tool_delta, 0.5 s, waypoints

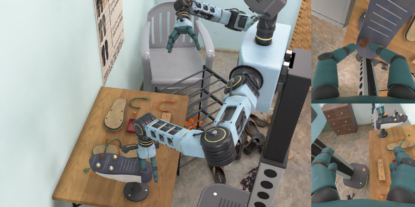R 126 923 1419, -1 51 -86, -97 19 13, 112, tips 19 -66 131, 19 66 131, -19 66 131, -19 -66 131. L -33 1141 927, 0 100 0, -24 0 97, 24, tips 18 20 131, 19 -20 131, -19 -80 123, -19 79 123. Base. Camera 1341, 0 66 75, 100 0 0

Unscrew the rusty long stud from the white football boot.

R500500500 L511483495500500631500t500500500i500500500m500496498r500504499 B500500500
